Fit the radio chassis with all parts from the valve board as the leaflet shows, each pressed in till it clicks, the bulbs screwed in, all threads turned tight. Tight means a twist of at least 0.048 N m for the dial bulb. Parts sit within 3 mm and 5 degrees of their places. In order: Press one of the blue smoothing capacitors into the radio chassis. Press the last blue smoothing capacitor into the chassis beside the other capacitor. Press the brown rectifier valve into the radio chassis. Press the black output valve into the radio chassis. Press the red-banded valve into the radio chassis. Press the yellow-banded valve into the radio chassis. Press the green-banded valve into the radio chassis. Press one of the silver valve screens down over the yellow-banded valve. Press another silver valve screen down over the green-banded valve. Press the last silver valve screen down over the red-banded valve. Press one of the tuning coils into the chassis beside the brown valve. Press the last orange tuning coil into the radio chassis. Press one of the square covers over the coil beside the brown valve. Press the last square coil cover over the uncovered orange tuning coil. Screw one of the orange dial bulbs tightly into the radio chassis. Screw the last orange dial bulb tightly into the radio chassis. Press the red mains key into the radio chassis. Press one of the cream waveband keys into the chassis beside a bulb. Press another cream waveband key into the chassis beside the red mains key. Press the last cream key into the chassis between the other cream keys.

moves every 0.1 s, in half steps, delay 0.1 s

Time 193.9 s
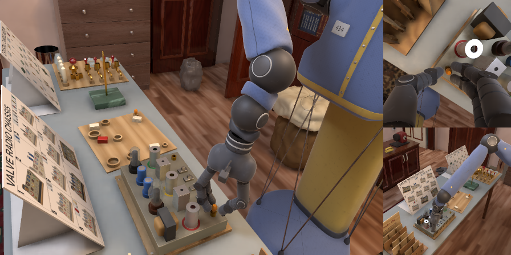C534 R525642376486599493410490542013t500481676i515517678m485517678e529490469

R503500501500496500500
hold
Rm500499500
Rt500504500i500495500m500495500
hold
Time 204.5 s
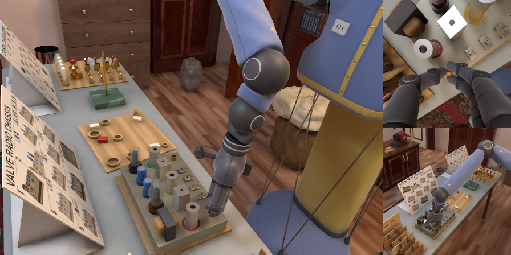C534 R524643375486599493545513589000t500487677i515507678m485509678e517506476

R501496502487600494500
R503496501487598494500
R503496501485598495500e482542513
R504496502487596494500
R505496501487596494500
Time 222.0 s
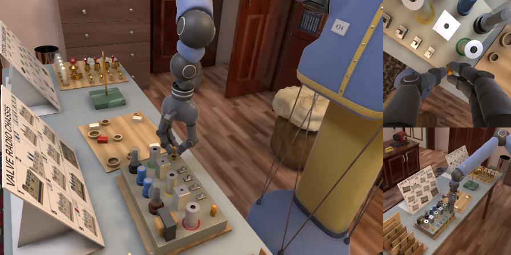C534 R498640429497600500412497548000t500489676i515513679m485511678e499497522

R502504499
R503502501
hold
hold
R503498498
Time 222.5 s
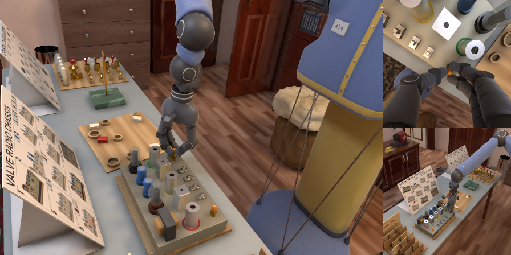C534 R498641429497600500412497548000t500489676i515513679m485511678e499498522

hold
hold
hold
R503502501t500505498i500495498m500496499
R503504501499504503500t500506498i500494498
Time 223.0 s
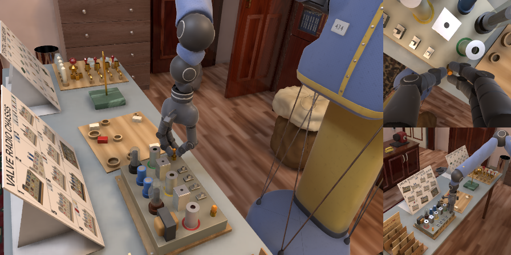C534 R498641429497600500412497548000t500489676i515513679m485510678e499498521

R502502499498526504500t500506497
R502500496493552504500i500494498m500496499
R502500496490572506500
R501498497488584507500t500506498
R501498497487588505500e488532516
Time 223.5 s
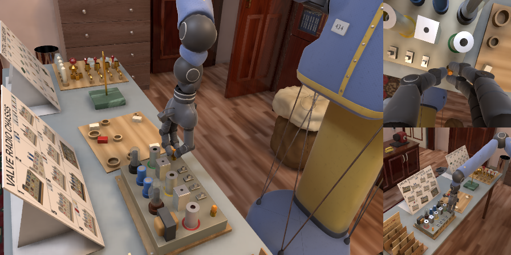C534 R498642428492600497441498581000t500490676i515512678m485508677e497503525

R500498496486590503500
R501498497485592502500
R499498498484592500500e490532515
R497498499485594497500
R497498499488594495500
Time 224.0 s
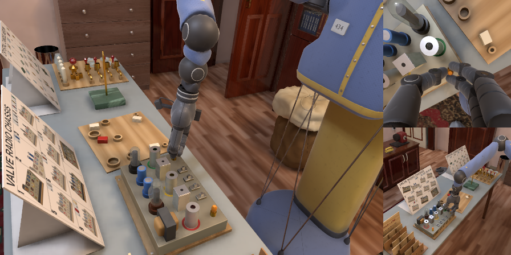C534 R496642428486599493526511596000t500490676i515512678m485508677e494510530

R497498499487596494500
R498498501487596494500e492534514
R499498503487596494500
R501498502487594494500
R501498502487592494500e494532513
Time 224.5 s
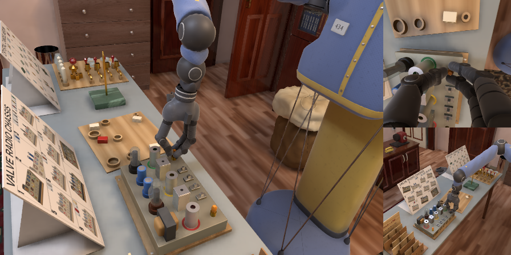C534 R495642429486599494595515527000t500490676i515512678m485508677e491521534

R502498503487594494500
R504498502487594494500e495530512
R504500502487594494500
R505498501487594494500
R505498501487594494500e496526514
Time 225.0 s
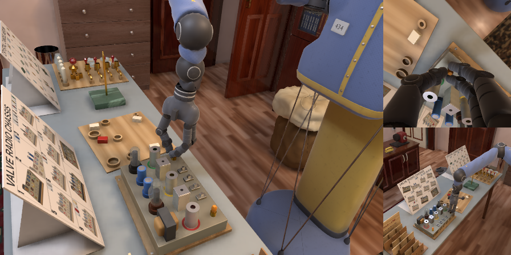C534 R495642431487599494580507440000t500490676i515511678m485508677e490529538

R504500500487594494500
R506498499485596495500
R506498499485594495500e497526511
R506500499487590494500
R505500497487590494500
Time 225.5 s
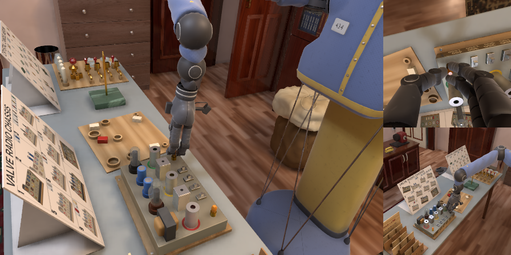C534 R496643431487599493503493400000t500490676i515510678m485507677e489535540

R505500497488580495500
R505500497491566496500
R502500496494540497500
R502500496497514499500
hold
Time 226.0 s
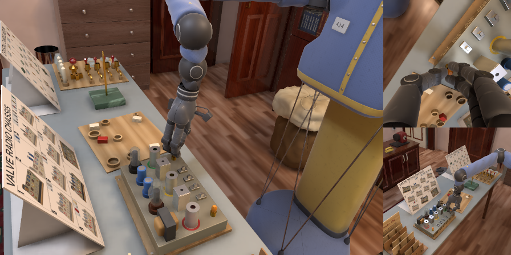C534 R497643431487599492455487412000t500490676i515511678m485506677e489540541

R501498497
Ri500495498
Rt500504499i500497499m500501500
Rt500497500i500502500m500506501
Rt500492500i500506500m500510501
Rt500492500i500506500m500511501
Rt500493500i500507500m500512502
Rt500497501i500505501m500509502
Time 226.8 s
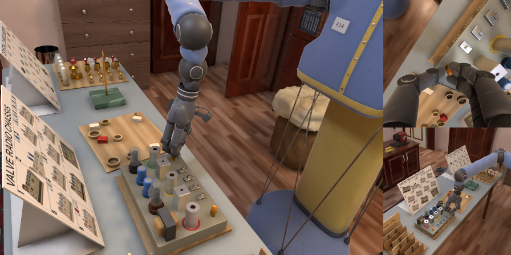C534 R497643431487599492455487412009t500483676i515515678m485514677e489540541

Ri500502501m500502501
Ri500500501m500499500
R502494496504480502500t500501500i500499500e500462493
R501490495507452505500e505414476
R501486495511430507500m500499500e506420478
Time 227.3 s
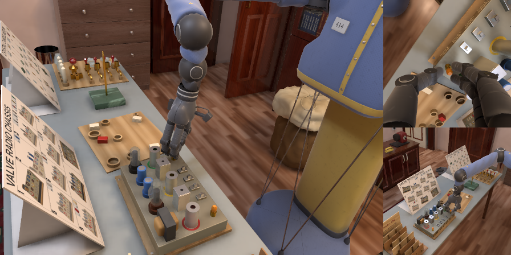C534 R497643431486599492465488407014t500481677i515518679m485518678e490531538

R499488498511414507500e505448493
R498496501513406506500
R497496499513406506500
R501498497513406506500e504478491
R501496497513408506500
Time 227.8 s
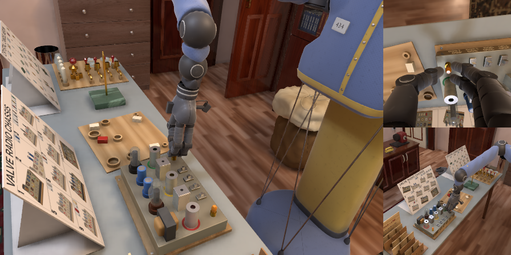C534 R496641430486599493540499408013t500482677i515518678m485517678e491522537

R501496497513406506500
R501496497513410506500e506472490
R502496499511414507500e505478493
R502496496511414507500e501496497
R502498496513410506500
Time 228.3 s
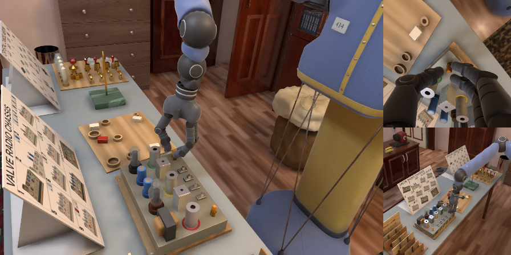C534 R496641430486599493597512480013t500482677i515518678m485517678e492514534

R502498496513408506500
R504498495513406506500e508472486
R505498497513406506500
R503494498511406507500
R504496500511406507500e509470488
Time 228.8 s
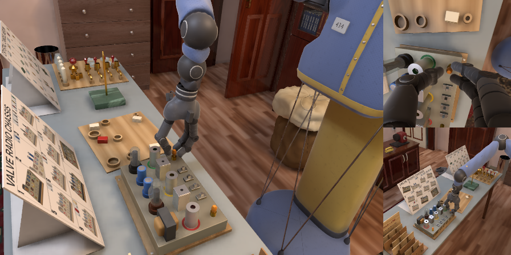C534 R496641429486599493575515565013t500482677i515518678m485517678e494506530

R504498500514408508500
R507498496514406508500
R505498497513402506500e512470484
R505498501513402506500
R505500501513404506500
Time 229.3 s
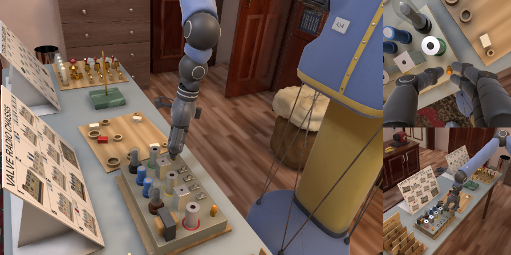C534 R496641429486599493493506600013t500482677i515518678m485517678e498496525

R505504501510416506500e503498494
R504506500507438505500e493520504
R502504499504466502500
R502498499
hold
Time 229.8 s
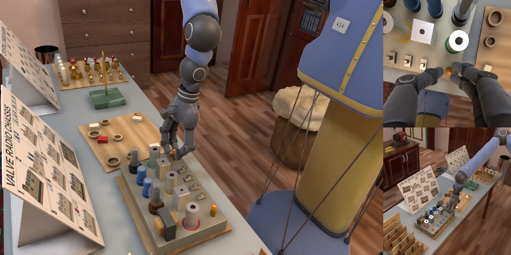C534 R497643429486599492439498579013t500482677i515518678m485517678e498496524

hold
Rt500505500i500495500m500495500
Rt500506500i500494500
Rt500506500m500494500
Rt500506500i500494500m500494500
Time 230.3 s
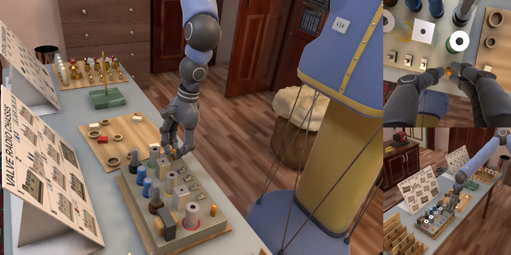C534 R497643429486599492439498579005t500486677i515513678m485514678e498496524

Rt500500499i500494500m500499500
Rt500503498i500498499m500498499
Rt500507497i500497498m500495498
Rt500508497m500494498
R502498499500504500500i500497498m500495498
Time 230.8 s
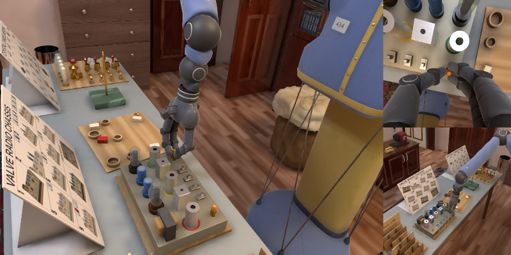C534 R497643429486599492439498579001t500487677i515509678m485512679e498496524

R503498501497524499500t500507497
R503496501494548497500
R500496500491572496500
R500496500489590493500t500508497i500497499m500495498
R500496500487598494500t500509496i500496498m500494497
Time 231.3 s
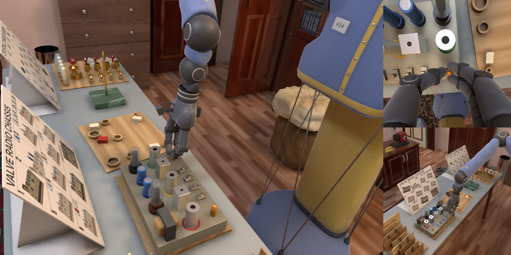C534 R497643429487599493488506599000t500488677i515509677m485511678e496503528

R501496502487598494500e489536513
R501496502487598494500
R501494502487596494500
R501496502487596494500e490534515
R501496502487594494500
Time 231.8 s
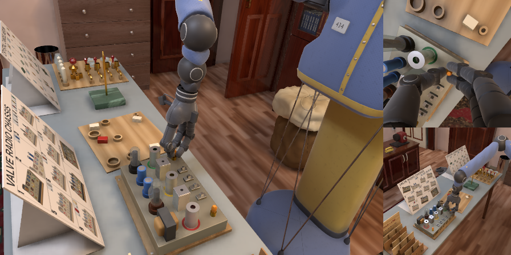C534 R496643429486599493573515566000t500488677i515508676m485509677e493512532

R504496502487592494500
R504496502487594494500e494530513
R504496502487594494500
R505496501489594493500
R505496501489592493500
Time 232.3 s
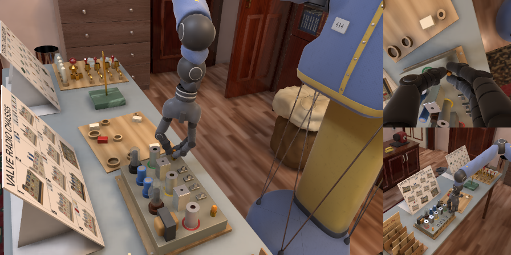C534 R496643430486599493598512482000t500488677i515507676m485509677e491521536

R505496501487594494500e496528509
R505496501487592494500
R506496499487592494500
R506496499487592494500
R506496499487592494500e498526501
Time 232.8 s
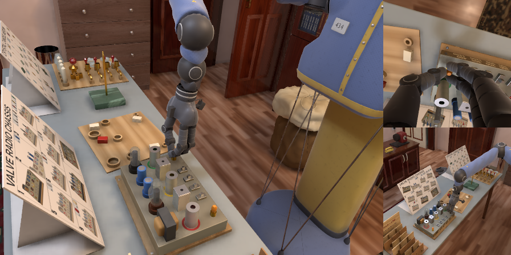C534 R496643431486599493546500411000t500488676i515507676m485509677e490529538

R506496499487594494500
R507496496487592494500
R505498497487592494500e499526505
R504496495487594494500
R506496494487594494500
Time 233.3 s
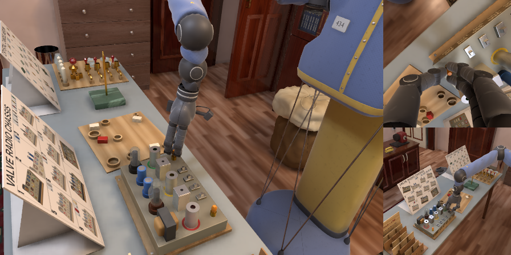C534 R497643431487599493468489406000t500488676i515508676m485509677e489534539

R504496495488590495500e498516501
R503498494489574497500
R502496496492558498500
R501496497495532499500
hold
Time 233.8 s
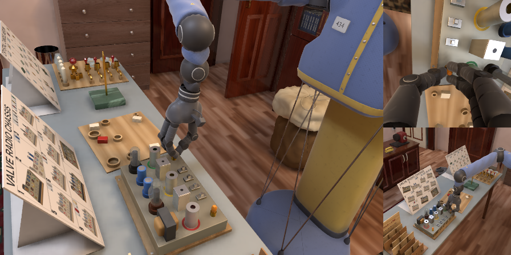C534 R498643431486599493414485452000t500489676i515508676m485509677e489539539

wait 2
Rt500504498i500501500m500499500
Rt500497500i500506501m500504501
Rt500493500i500509501m500508501
Ri500509501m500508501
Rt500495501i500508502m500507501
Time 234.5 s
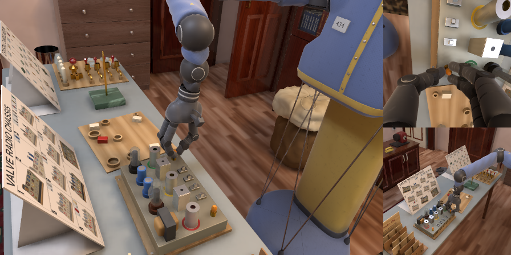C534 R497643430486599493414484452010t500483676i515515677m485515678e489539539

R503496498500494500500t500498501i500503501m500503501e499494498
R504492500504474502500i500500501m500501500e501448495
R503488501507448505500i500499500m500499500e505412485
R501488502510426506500t500501500e506428490
R499490503512414505500e503460498
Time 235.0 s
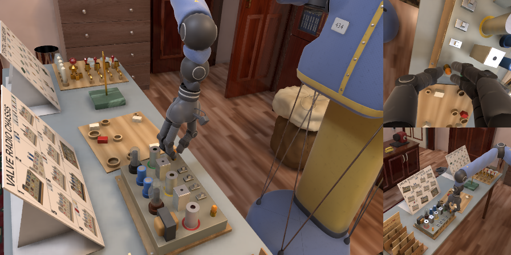C534 R497642430486599493437485424014t500481677i515518679m485517678e490524537

R499496503513406506500e502478496
R500498500513406506500
R499496498513406506500e505474493
R499496498513408506500
R502496499513410506500
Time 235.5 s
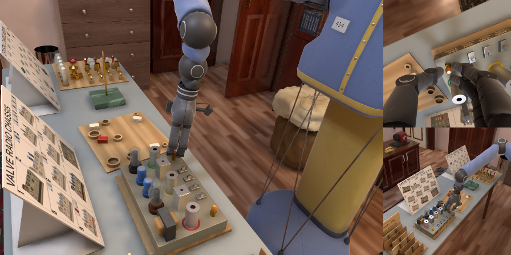C534 R496642431486599493522496403013t500482677i515517679m485517678e492517535

R502496499513414506500
R499498498511416507500
R499498498511414507500
R501496497513410506500
R502496496513406506500
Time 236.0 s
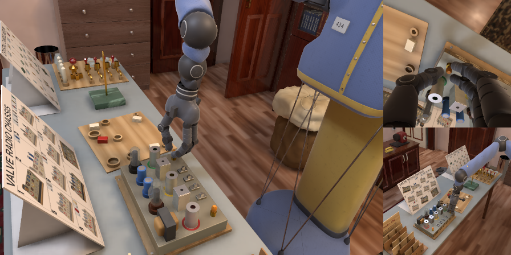C534 R496641430486599493587509452013t500482677i515517679m485517678e493511533

R502496496513406506500e506476487
R502496496513406506500
R502496496513406506500e508474486
R503498498513406506500
R504496495511404507500e512466481
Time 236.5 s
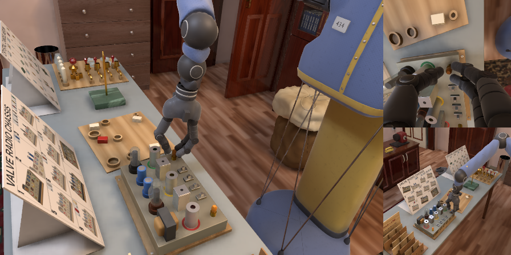C534 R496641430486599493593515532013t500482677i515517679m485517678e495505530

R505498497514404508500
R503496498514400508500
R506498499513402506500e513472483
R504496500513402506500
R504498500513402506500e516468479
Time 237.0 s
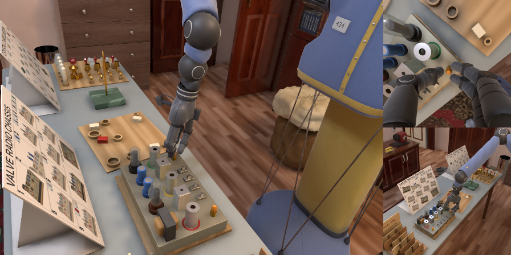C534 R496641429486599493518509598013t500482677i515517679m485517678e500493523

R504498500513402506500
R507500500513406506500
R504504500510420506500e495512503
R504506500507440505500e475550526
R501504502504468502500
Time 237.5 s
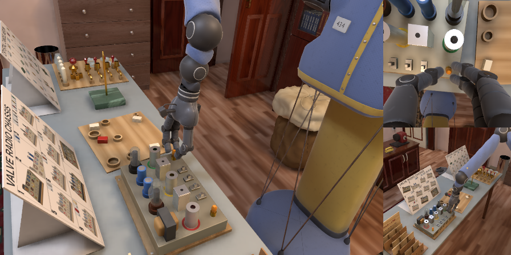C534 R497643429486599493442498581013t500482677i515517679m485517678e500492522

Re491522508
hold
hold
hold
hold
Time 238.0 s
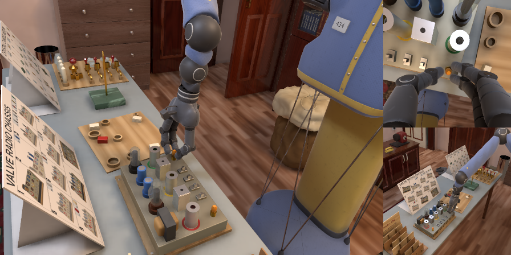C534 R497643429486599493438497579013t500482677i515517679m485517678e499494523

Rt500506500i500494500m500495500
hold
Rt500506500i500494500m500495500
Rt500501500i500494500m500494500
R502498499498512501500t500500499i500494499m500495500
R502500499496536498500t500504498i500497499m500499499
